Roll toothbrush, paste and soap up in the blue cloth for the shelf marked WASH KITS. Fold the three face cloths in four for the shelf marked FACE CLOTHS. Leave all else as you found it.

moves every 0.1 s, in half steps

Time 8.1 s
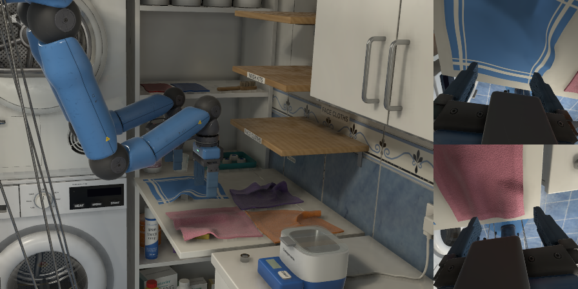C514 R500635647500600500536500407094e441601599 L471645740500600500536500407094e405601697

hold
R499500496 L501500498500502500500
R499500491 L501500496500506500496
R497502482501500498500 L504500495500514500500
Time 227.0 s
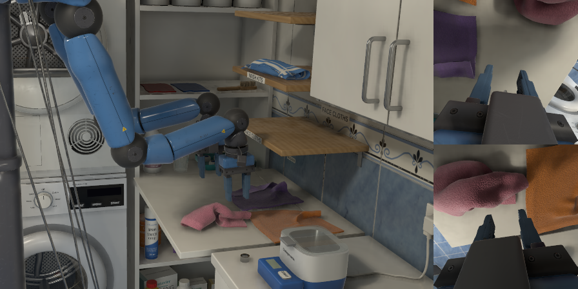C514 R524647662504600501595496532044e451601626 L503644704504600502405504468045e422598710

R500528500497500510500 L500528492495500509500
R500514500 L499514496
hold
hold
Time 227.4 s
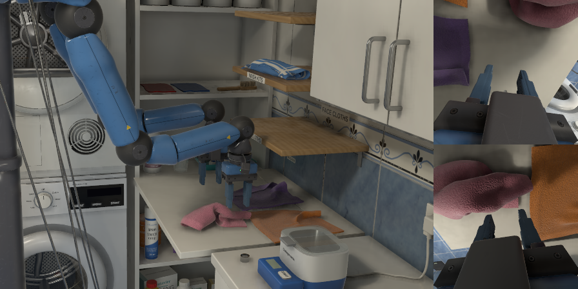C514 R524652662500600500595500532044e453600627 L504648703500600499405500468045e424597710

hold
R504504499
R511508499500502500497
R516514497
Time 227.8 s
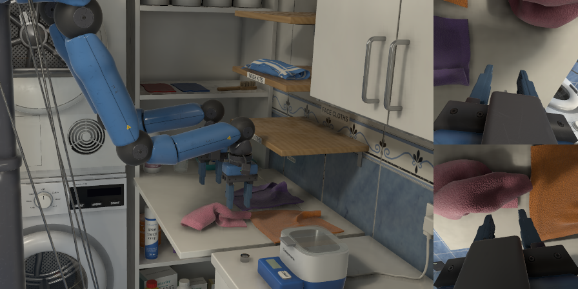C514 R525652662500600500595500532044e453600627 L503648703500600499405500468045e424597710

R518518495500504500500
R518522495
R516526497500504500495
R509528497
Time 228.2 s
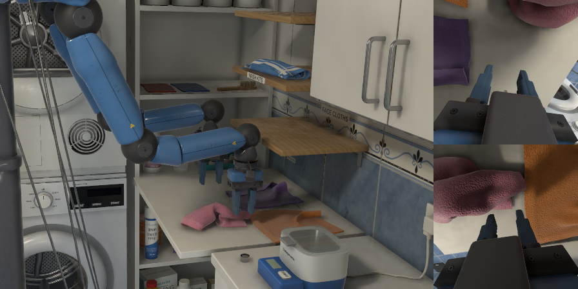C514 R529657661499600500596501529036e457598628 L504648703500600500405500468045e424597710

R504528499
R500528500
R497526501
R499520502
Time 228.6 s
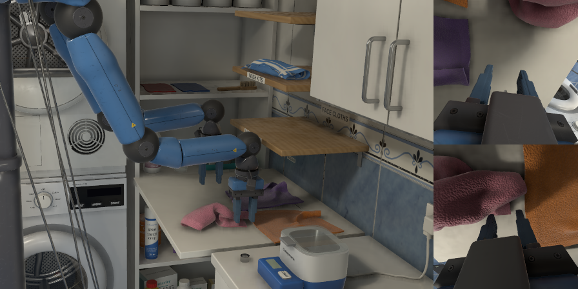C514 R529663661499600500596501529036e457598628 L504648703500600500405500468045e424597710

R499514502
R499506502
hold
hold
hold
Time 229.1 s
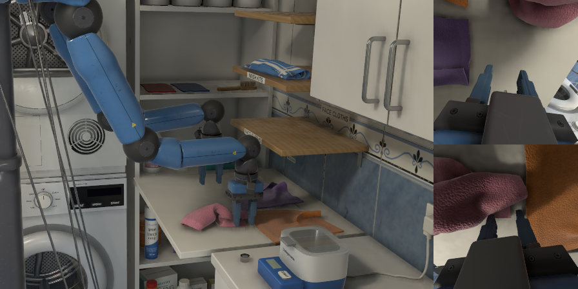C514 R529665661500600500596501529036e457598628 L504648703500600499405500468045e424597710

R500502500
hold
R500502500
hold
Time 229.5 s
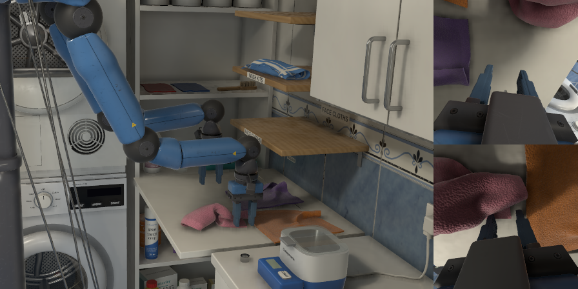C514 R529666661499600500596501529036e457598628 L504648703500600499405500468045e424597710

R500502500
hold
R500502500
hold
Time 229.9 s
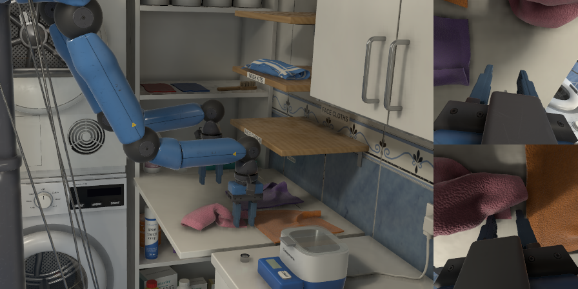C514 R529666661499600500596501529036e457598628 L504648703500600499405500468045e424597710

R500502500
R500502500500500500496
R498502499
R496502499500500500491
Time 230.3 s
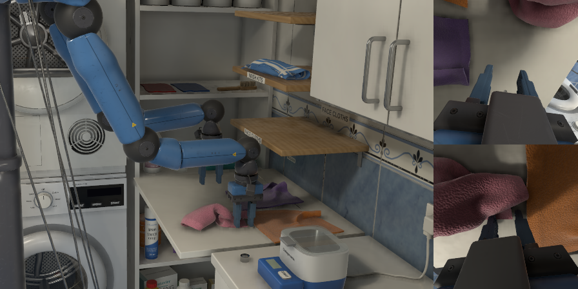C514 R529667661499600500596501529027e457598628 L504648703500600499405500468045e424597710

R496502499
R498502499500500500495
R498502499
R496502499500500500495
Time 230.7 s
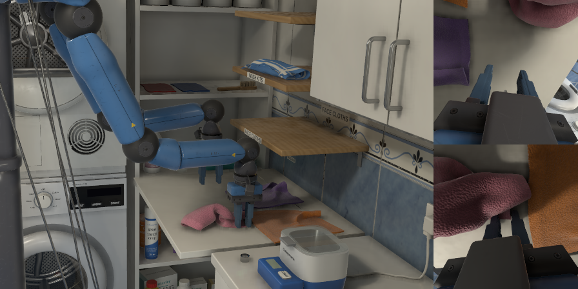C514 R529667661499600500596501529017e457598628 L504648703500600500405500468045e424597710

hold
R496502499500500500496
hold
R498502499500500500496
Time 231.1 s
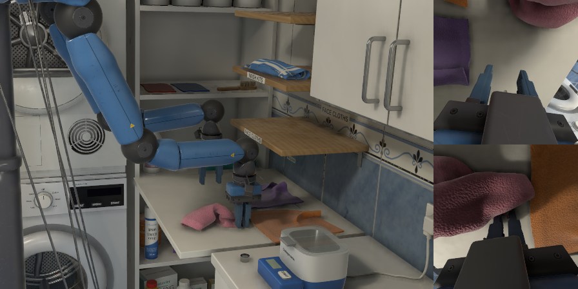C514 R528667661499600500596501529009e456599628 L504648703500600500405500468045e424597710

R496502499
R497502497500500500497
hold
R498504499
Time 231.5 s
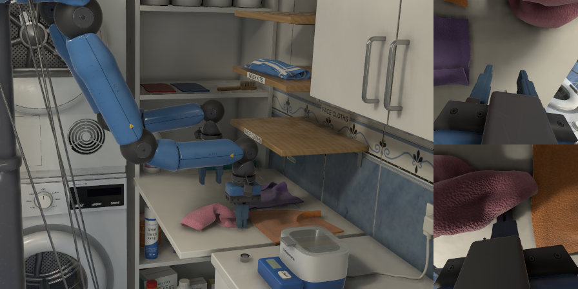C514 R527667660499600500596500529003e456599628 L504648703500600499405500468045e424597710

R496504499
hold
hold
hold
R498504499498500499500
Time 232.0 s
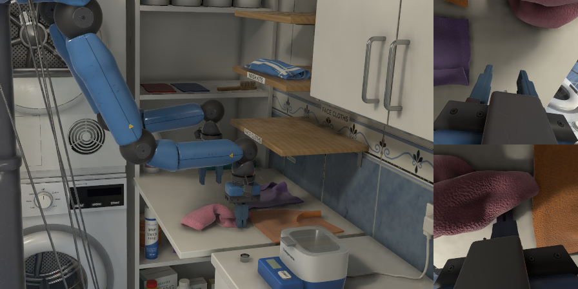C514 R527667660500600500596500529003e455599627 L504648703500600499405500468045e424597710

hold
hold
R499498496
R499492491
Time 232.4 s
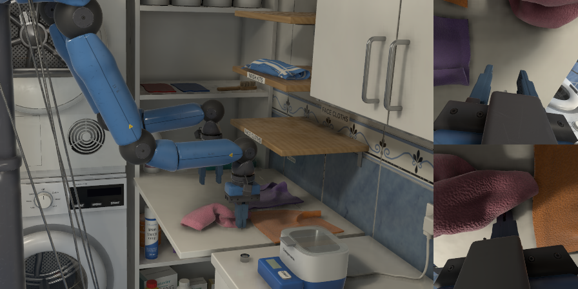C514 R527667660500600500596500529003e455599627 L504648703500600499405500468045e424597710

R502484486
R504478482
R505482477
R507492471
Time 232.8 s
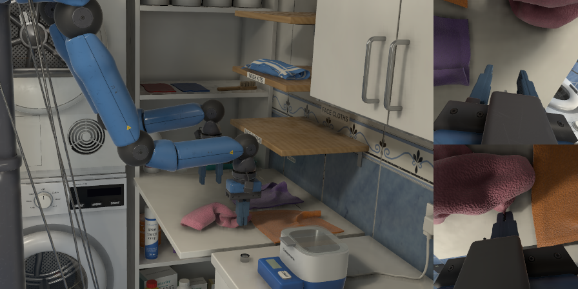C514 R528663655500600500596500529003e454600626 L504648703500600499405500468045e424597710

R510496469
R510496469
R509496465
R510498463
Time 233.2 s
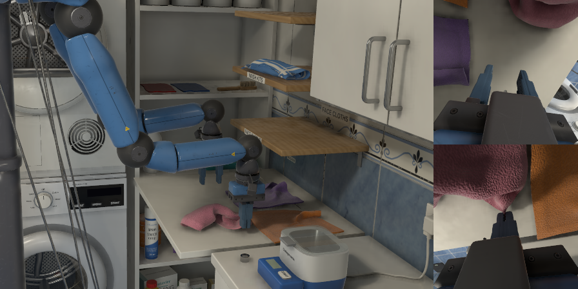C514 R530662648500600500596500529003e454600623 L504648703500600499405500468045e424597710

R510498461
R509498459
R509500459
R510500461
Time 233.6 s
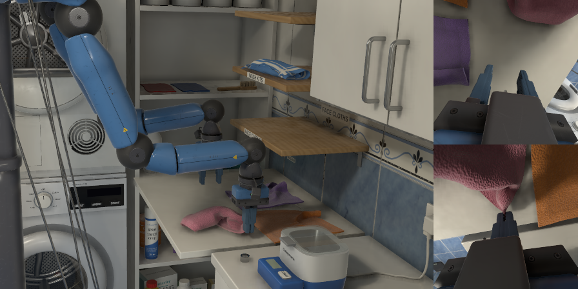C514 R532662640500600500596500529003e454600621 L504648703500600499405500468045e424597710

R510500469
R507500479
hold
hold
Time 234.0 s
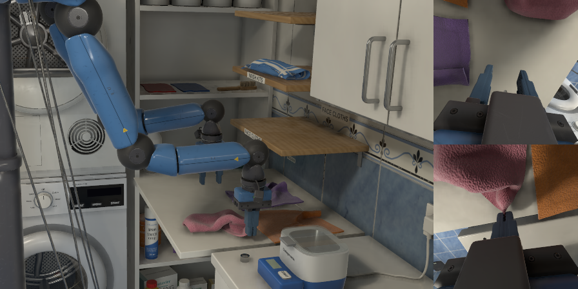C514 R533662635500600500596500529003e455600619 L504648703500600500405500468045e424597710

R500498500
hold
L499500497
L497502489500496500500
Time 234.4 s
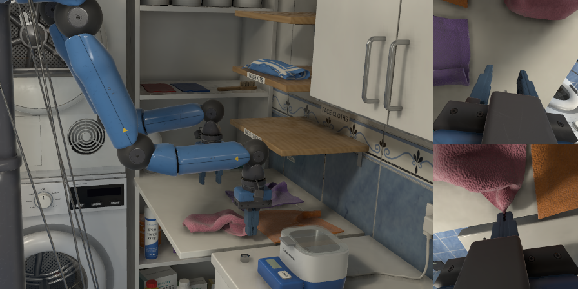C514 R533662635500600499596500529003e455600619 L503648702500600499405500468045e424597710

L493504475498490499500
L489506457495484496500
R498500499 L485508441494480494497
L482510431492478493500
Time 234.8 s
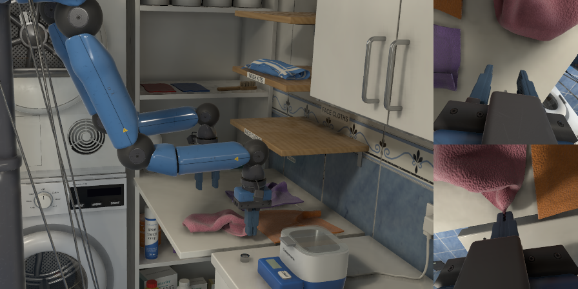C514 R533662635500600499596500529003e455600619 L501649694503600497409501458045e421599707

L481510427492476493500
R500500500 L480510424491474495500
L482510425489474494500
L480512424490474493500
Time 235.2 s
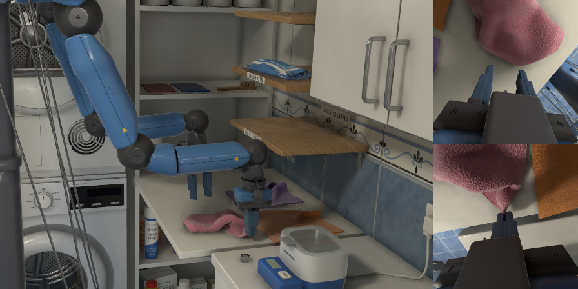C514 R533662635500600499596500529003e455600619 L496652675509599490421502439042e415601704

L480510424492474493500
L480510424492474493500
L481510427492474493500
L482508429492476493500
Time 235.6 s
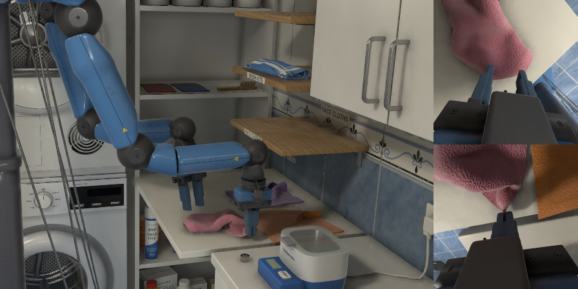C514 R533662635500600499596500529003e455600619 L492654661516598488433502426042e410602701

L484508436491478495500
L487508454493484496500
L493504470495490496500
L496502486
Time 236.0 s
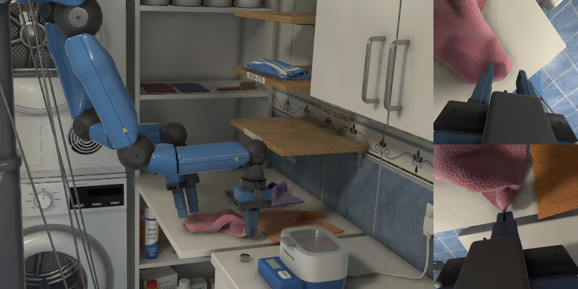C514 R533662635500600499596500529003e455600619 L489655650521597485443500418042e408602699

L499500496
hold
hold
L503504499
L505508497
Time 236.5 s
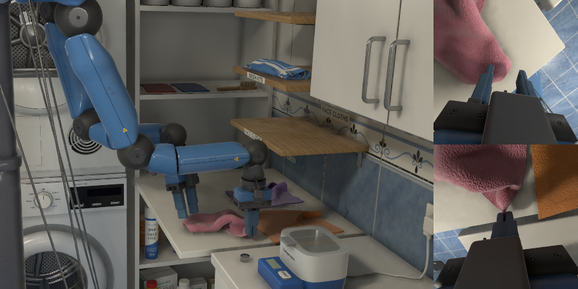C514 R533662635500600499596500529003e455600619 L489655649521597485443500418042e408602699

L508514494
L511520493502498501500
L511524493
L511522491
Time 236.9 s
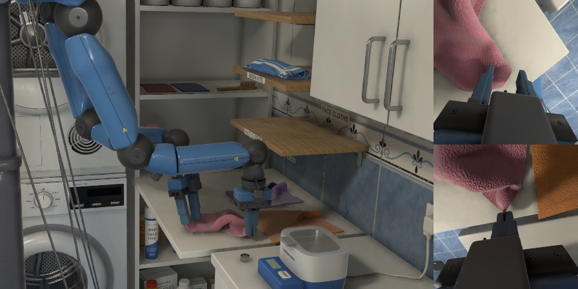C514 R533662635500600499596500529003e455600619 L491660648521597486444500417042e410601697

L509516492
L504510495
L501506498
hold
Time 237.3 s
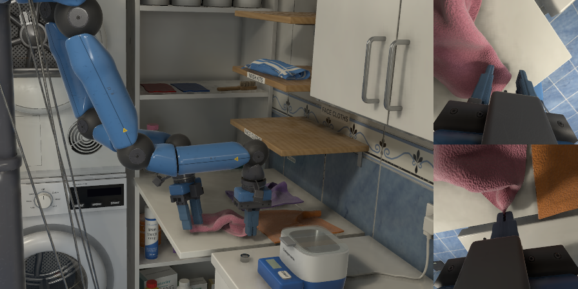C514 R533662635500600499596500529003e455600619 L493663647521597486444500417042e412601696

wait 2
L500500500
L500504500
L500508500
L500510500
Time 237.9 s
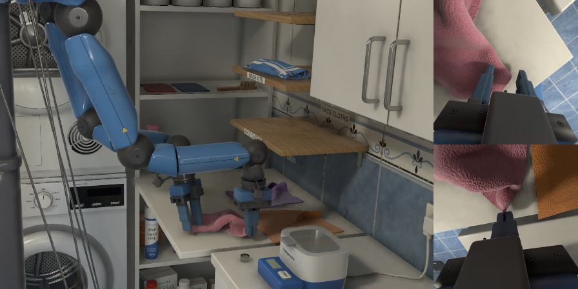C514 R533662635500600499596500529003e455600619 L493664647521597486444500417042e412601696

L500510500
L500510500
L500510500
L500512500
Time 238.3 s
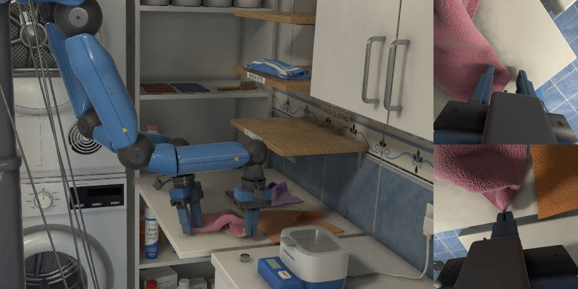C514 R533662635500600499596500529003e455600619 L493666647521597486444500417041e412601696

L500512500
L500500500
hold
hold
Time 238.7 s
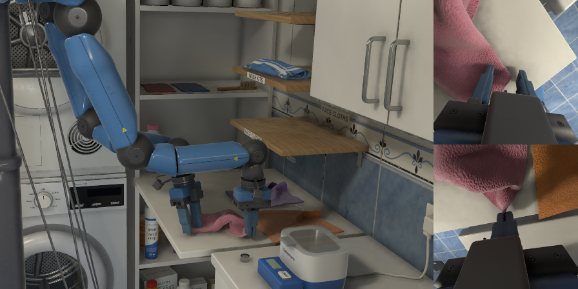C514 R533662635500600499596500529003e455600619 L493665647522597486444501417042e412601696

hold
hold
hold
hold
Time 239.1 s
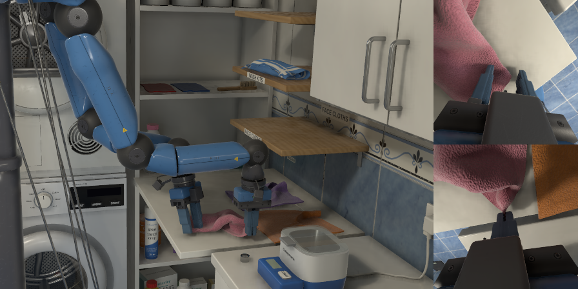C514 R533662635500600499596500529003e455600619 L493666647522597486444501417041e412601696

hold
L500504500
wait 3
L500504500499500502493
hold
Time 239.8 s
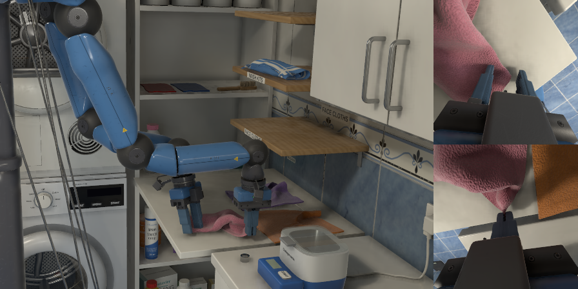C514 R533662635500600499596500529003e455600619 L493666647521597486444500417042e412600696

L501504503497500501488
hold
L501504504500500500483
L501504504
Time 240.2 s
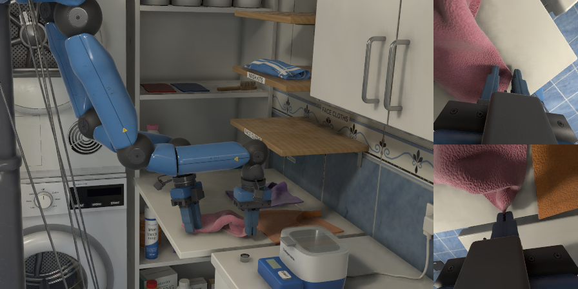C514 R533662635500600499596500529003e455600619 L493666647521597486444500417024e412600696

L501504504500500500495
hold
L501504503500500500495
L503504505
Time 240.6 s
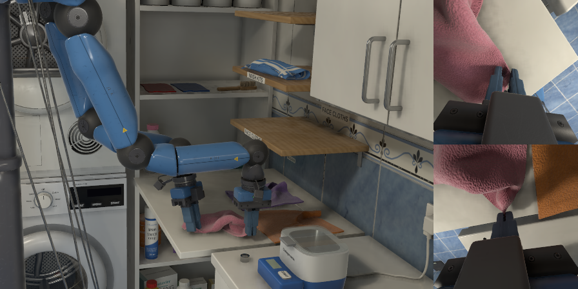C514 R533662635500600499596500529003e455600619 L493666648521597486444500417015e412601696

L503504505499500502495
L503506505
L501506504500500500496
L501504504
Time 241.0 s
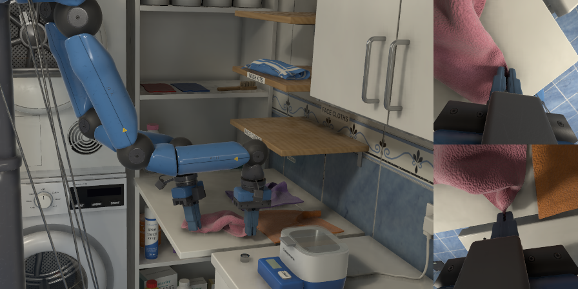C514 R533662635500600499596500529003e455600619 L494665648521597485444500417007e413600696

L501506504
L501506504
L501504504
L501504504
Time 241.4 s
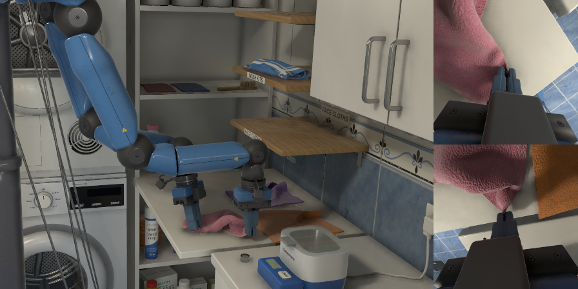C514 R533662635500600499596500529003e455600619 L494665649521597485444500417007e413600696

hold
hold
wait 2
R499494502 L498498508
R499486502501498498500 L496490513502504501500
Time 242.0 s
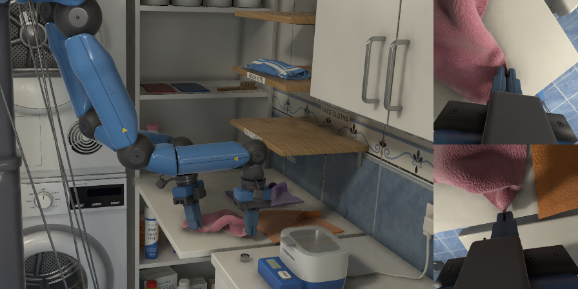C514 R533662635500600499596500529003e455600619 L494665649521597485444500417007e412601697

R499476504501496496500 L491478520503508499500
R498468508502494494500 L490466526503512499500
R497462510502496492500 L490462531505512497500
R496460511503498490500 L494460532508514496500
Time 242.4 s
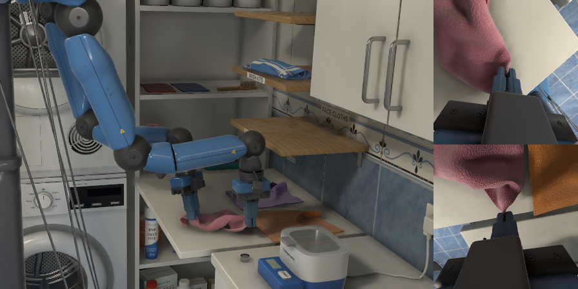C514 R532656636503600500595497532003e452601619 L493660654521597486438502421007e409602700

R496462511503500490500 L500460534511514497500
R496462513505500491500 L508460534512514495500
R497462516506500489500 L514462536512514495500
R496462518504500489500 L517462539514514496500
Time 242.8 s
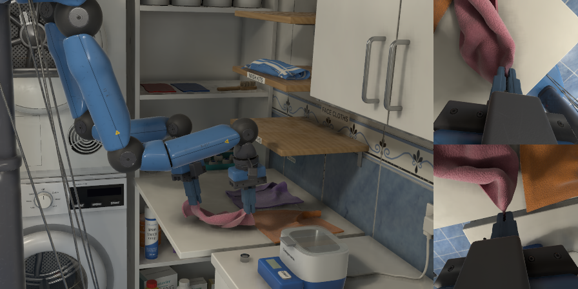C514 R532647639511599504594489532003e448603619 L493651661523597491430510429007e408603701

R496462518504500489500 L521460538514514494500
R495460515504500489500 L523462539513514493500
R495460515503500490500 L525462539512514495500
R497462516503500490500 L526462538512514495500
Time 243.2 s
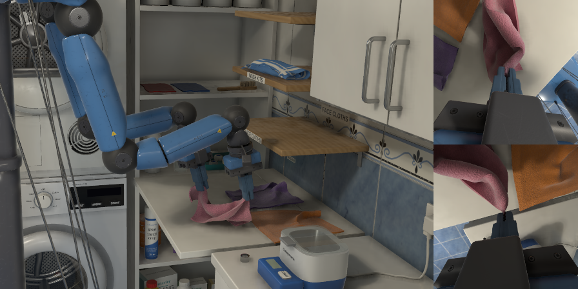C514 R531639643520598506593480531003e445603619 L498642670527596497424519438006e411602702

R499462516506500489500 L525460535512514495500
R498460514505500491500 L523458534512514495500
R498460514503500490500 L521458534513512493500
R498460514503500490500 L519458531511510493500
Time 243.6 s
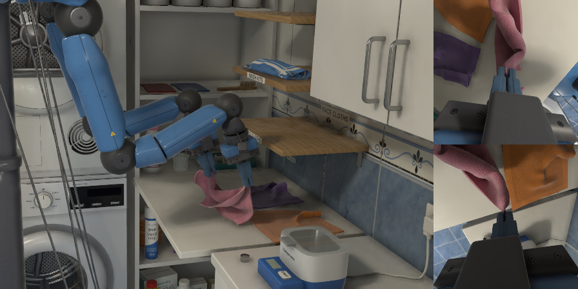C514 R530629647528596509591471531003e444604619 L504632679531595503418528450006e414601702

R498460514503500490500 L518456531511508493500
R498460514503500490500 L518456531511506493500
R498460512503500490500 L518456531511506493500
R500460513505500491500 L518456531510508495500
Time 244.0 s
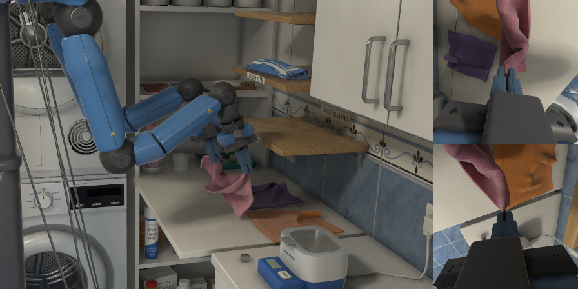C514 R530620650535593511588464530003e444604620 L508623686536593509417536457006e417600702

R500458513505500491500 L518454529509508492500
R500458513503500490500 L519452527509508492500
R500458513503500490500 L517452526511508493500
R500460513503500490500 L517454526511506493500
